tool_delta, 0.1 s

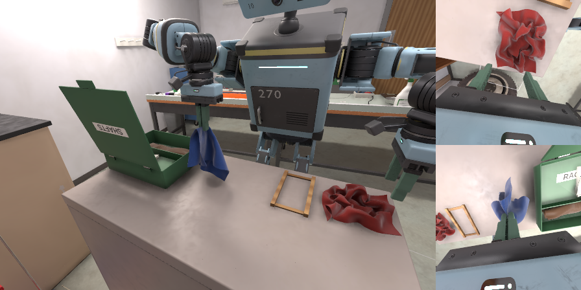R -52 206 554, -1 100 -3, -88 0 48, 2. L 393 302 371, -5 100 3, 49 -1 87, 69. Base. Camera 420, -2 44 90, 100 5 0

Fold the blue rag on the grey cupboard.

R498486488500504500498 L518493490500510500497 B500500500
